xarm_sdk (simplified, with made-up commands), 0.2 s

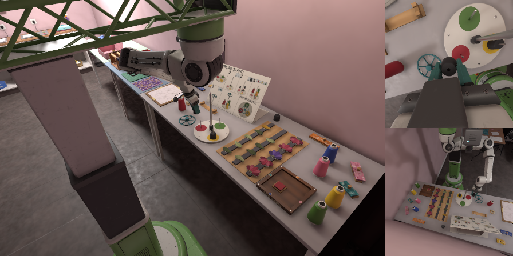R 532 371 130, 26 -4 -97, -15 -99 0, 38. Base. Camera -71 -559 851, 41 68 -61, 82 -57 -8
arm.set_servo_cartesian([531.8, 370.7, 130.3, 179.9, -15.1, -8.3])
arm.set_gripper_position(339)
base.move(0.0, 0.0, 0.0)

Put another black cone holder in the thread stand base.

arm.set_servo_cartesian([529.4, 337.8, 130.0, 179.9, -15.1, -16.8])
arm.set_gripper_position(250)
base.move(0.1, -0.1, 0.0)
